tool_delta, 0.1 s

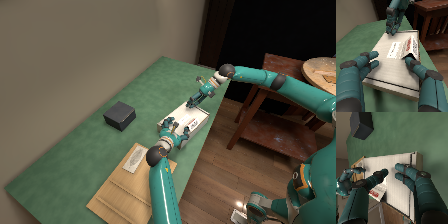R 126 546 569, -67 72 -19, 49 62 61, 13, tips 0 -16 145, 12 15 147, -12 14 147. L 60 550 431, 37 37 85, 86 22 -47, 58, tips 0 39 146, 12 -37 147, -12 -36 147. Base. Camera 641, 2 73 69, 100 -2 0

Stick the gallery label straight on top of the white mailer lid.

R499504503499500500506t500501499i500499499m500513504 L502503511500500500501t500500500i500500500m500500500 B500500500
